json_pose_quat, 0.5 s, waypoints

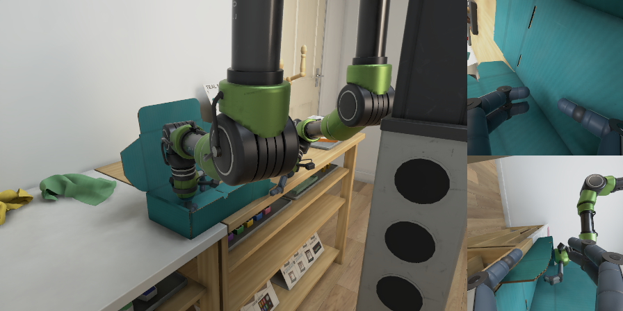R 273 -171 69, -12 99 -9, -1 9 100, 70, tips 0 -44 144, 12 43 145, -12 43 145. L 430 -13 19, 30 -60 -74, -33 66 -67, 36, tips 0 25 127, 12 -29 131, -12 -29 130. Base. Camera -161 576 436, 58 -75 -32, -79 -61 -1
{"right": {"position": [0.273, -0.171, 0.069], "rotation": [0.038, 0.044, -0.736, -0.674], "gripper": 0.070, "thumb": [0.000, -0.044, 0.144], "index": [0.012, 0.043, 0.145], "middle": [-0.012, 0.043, 0.145]}, "left": {"position": [0.430, -0.013, 0.019], "rotation": [0.082, -0.215, 0.908, -0.350], "gripper": 0.036, "thumb": [0.000, 0.025, 0.127], "index": [0.012, -0.029, 0.131], "middle": [-0.012, -0.029, 0.130]}, "base": [0.000, 0.000, 0.000]}

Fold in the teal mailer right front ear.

{"right": {"position": [0.274, -0.170, 0.066], "rotation": [0.039, 0.044, -0.739, -0.671], "thumb": [0.000, -0.044, 0.145]}, "left": {"position": [0.429, -0.014, 0.014], "rotation": [0.084, -0.214, 0.906, -0.356], "gripper": 0.051, "thumb": [0.000, 0.040, 0.132]}}
